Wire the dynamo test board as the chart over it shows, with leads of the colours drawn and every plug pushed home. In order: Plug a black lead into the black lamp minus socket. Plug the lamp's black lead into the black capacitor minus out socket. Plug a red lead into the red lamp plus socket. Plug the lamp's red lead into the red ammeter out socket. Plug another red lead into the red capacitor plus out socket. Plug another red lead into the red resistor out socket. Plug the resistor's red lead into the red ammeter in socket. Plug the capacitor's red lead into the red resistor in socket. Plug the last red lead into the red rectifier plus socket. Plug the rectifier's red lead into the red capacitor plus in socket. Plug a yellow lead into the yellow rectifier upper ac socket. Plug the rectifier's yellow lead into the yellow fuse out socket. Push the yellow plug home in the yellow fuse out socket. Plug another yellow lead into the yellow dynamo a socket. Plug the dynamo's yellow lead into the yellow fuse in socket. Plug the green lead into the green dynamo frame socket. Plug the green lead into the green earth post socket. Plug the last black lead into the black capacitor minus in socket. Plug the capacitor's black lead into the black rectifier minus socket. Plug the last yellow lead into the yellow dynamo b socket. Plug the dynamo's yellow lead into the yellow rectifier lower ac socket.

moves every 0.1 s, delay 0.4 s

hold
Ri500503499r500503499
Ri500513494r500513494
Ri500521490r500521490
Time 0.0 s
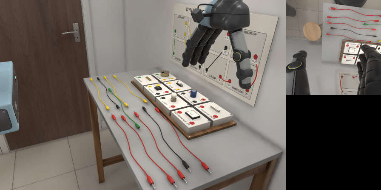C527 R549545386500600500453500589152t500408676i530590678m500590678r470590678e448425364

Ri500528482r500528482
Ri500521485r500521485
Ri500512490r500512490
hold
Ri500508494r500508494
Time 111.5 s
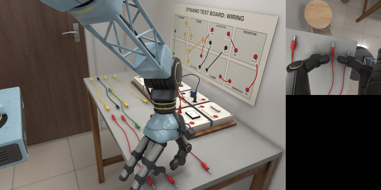C527 R520615362508596475415493448018t500478658i530624657m500520660r470625657e456476310

R500505500
hold
hold
R499499500t500504500m500497500
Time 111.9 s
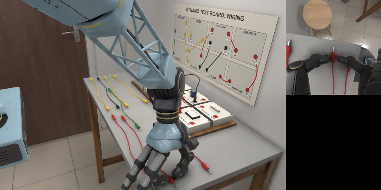C527 R521620360507596475414493449018t500478658i530624657m500520660r470625657e459479309

R499497500t500505501m500495500
Rt500505500
Rt500504500m500495500
Rt500503500m500495500
Rt500503500m500495500
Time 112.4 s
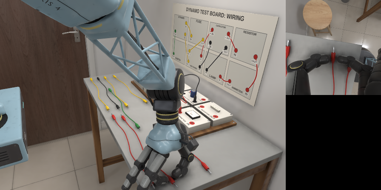C527 R521620360508596475414493449015t500480658i530624657m500519660r470625657e459479309

Rt500504500m500495500
R500498500t500501499m500497499
R500488500t500502498i500496503m500495497r500498502
R500476501500499500500t500504497i500493506m500492495r500496504e487489499
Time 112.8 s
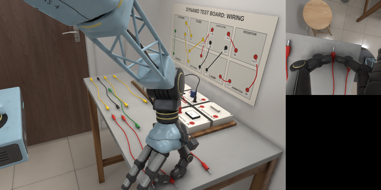C527 R521620360508596475414493449005t500484658i530624657m500513660r470625657e459479309

R501473507502496502500t500505497i500493506r500494505
R504476515505493504500t500506497i500493505m500491496r500494505
R508480529509487507500i500492506m500491495r500495504
R511481541512481510500t500507496i500492505m500490494r500494505
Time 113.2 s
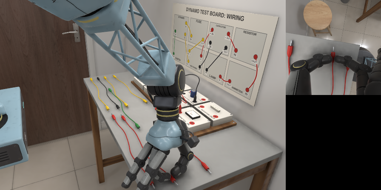C527 R521616360508596474415493449004t500485658i530622659m500512661r470624658e457478309

R513482548514477513500i500493505m500489494r500494504
R515483552514475516500t500508495i500494504e535544492
R515483555513474518500i500495504m500488493
R515484556511474519500i500495503m500487493r500495503
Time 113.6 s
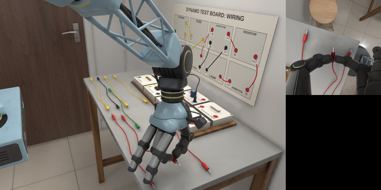C527 R522607367505598482421493439003t500485659i530615665m500512661r470618663e454476307

R514484554509476518500t500509495i500495502m500486492r500492505
R513487551507478518500
R510496540504482515500t500510494i500496502m500485491r500493504
R507508530502487511500i500496502m500484490r500494503
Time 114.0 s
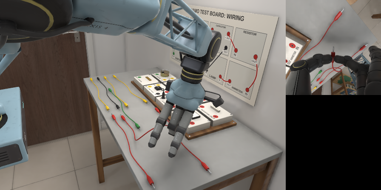C527 R528598392482598501455492411003t500485659i530607670m500512661r470612667e468493305

R503524516501493506500
R502538507501497502500i500495502m500485491r500494503
R500538501t500509494i500496502m500486492r500494503
R500530500t500510494
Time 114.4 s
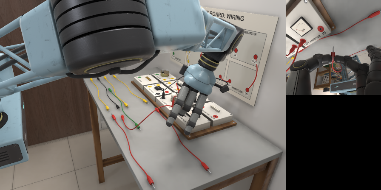C527 R533594412459591500486493401003t500485659i530601673m500511660r470603672e488508321

R500516500t500511493i500498501m500484490
R500506500t500510494i500498501m500485491r500498501
Rt500509494m500486492
Rt500508495m500488493
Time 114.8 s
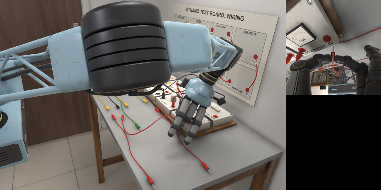C527 R533607415455589499491494401003t500485659i530597675m500511660r470598675e494519326

R500499500t500506496i500499501m500492495r500499500
R502496500m500491495
R506493500
R507491499499500498500
R507490499499500497500r500501500
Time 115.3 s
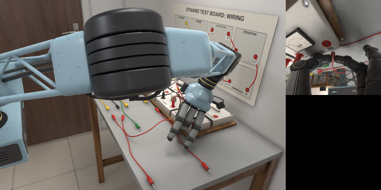C527 R533611415456590499490494401003t500485659i530594676m500511661r470595676e495521326

R508490499500500497500
R510492499500500497500
R510494499499499496500
R509496499499499496500
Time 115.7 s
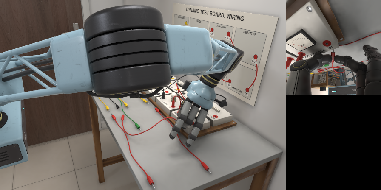C527 R535608415457590499490494401003t500485659i530594677m500511661r470594677e495519327

R508498499
R506499499500500499500
R503497500500500499500
R501494500
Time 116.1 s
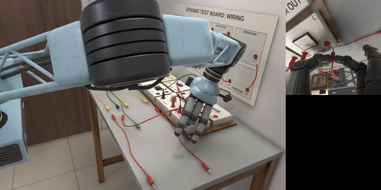C527 R539605414461592498490494401003t500485659i530594677m500511661r470595676e494516328

R500486500e498496498
R500476500
R500462500
R500452501500501500500
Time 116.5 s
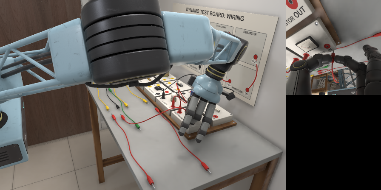C527 R542604414463593497491493401003t500485659i530594677m500511661r470595676e494516329

R501455503500503500500
R503465506500507500500t500507496i500501499m500490495
R507479512500515500500t500508495m500489494
R511490519500523500500t500506496m500492495
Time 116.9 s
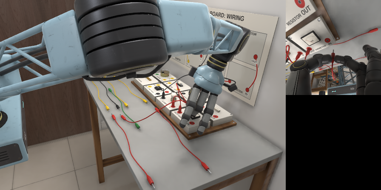C527 R542594414464593497491494401003t500485659i530594677m500512661r470595677e492511328

R514497524500528500500t500507496m500490495
R515500527500531500500t500508495m500489493
R514500527501532500500t500509494m500487492
R514500527501532499500t500510494m500485491
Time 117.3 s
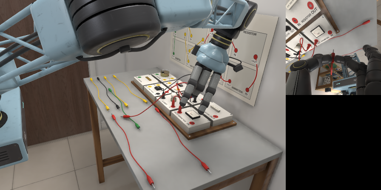C527 R543579416464593501482494402003t500485659i530594677m500512661r470595677e489503330

R515500527500533499500t500511493m500484490
R515500528500533499500m500483490
R515500528501533499500
R514500527501532499500
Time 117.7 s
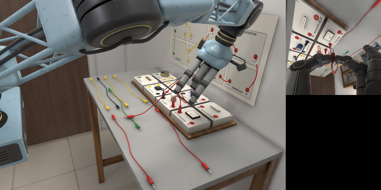C527 R550577428468593517438493422003t500485659i530595676m500512661r470595677e490502334

R514501527500532499500
R514502529500533499500
R514505529500533498500
R514510528500532498500
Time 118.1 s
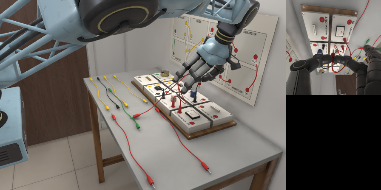C527 R556577441480593530408493461003t500485659i530595676m500512661r470595677e489497339

R512514524500528498500e499493519
R510519520500523499500e503501515
R507530512501515499500e506506511
R502540506500507499500
